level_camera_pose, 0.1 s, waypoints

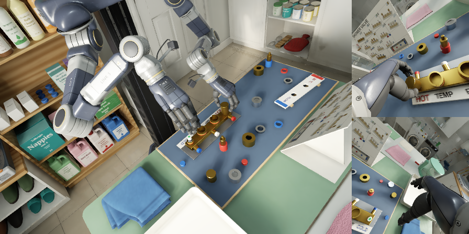R -87 480 456, 0 100 0, 66 0 -75, 96, tips 15 -12 123, 21 106 124, 4 106 125, -13 107 122, -28 104 102. L 61 697 684, -1 100 -1, -82 0 57, 42, tips 15 -18 124, 24 -75 125, 7 -75 125, -10 -40 66, -22 -39 59. Base. Camera 780, -16 71 68, 98 22 0
R478620364500600500566500425096t500500500i500500500m500500500r500500500l500500500 L515674421499600499418500557042t500500500i500500500m500500500r500500500l500500500 B500500500

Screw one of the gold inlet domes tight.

L515675422500600500412500547043
